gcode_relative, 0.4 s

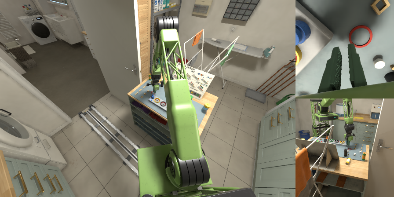R 821 -8 890, -1 0 -100, 98 22 -1, 14. Base. Head -8 50. Camera 17 185 1758, 64 -9 -77, -14 -99 0

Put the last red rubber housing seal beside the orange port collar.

G91 G1 X9.4 Y3.3 Z-7.7
